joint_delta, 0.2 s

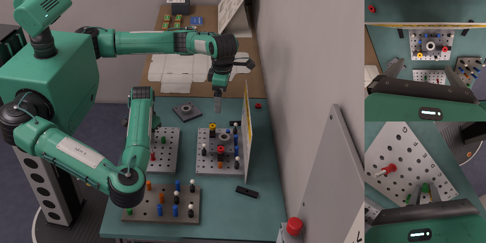R joints 78 17 -86 122 -100 96 34, 382 17 898, 0 0 -100, -94 34 0, 25. L joints 88 16 -63 78 82 -116 59, 651 69 1098, 0 0 -100, 0 -100 0, 110. Torso joints 592. Camera 790 -939 1886, -20 72 -66, 97 24 -3

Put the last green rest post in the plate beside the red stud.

R503499503501504502501506
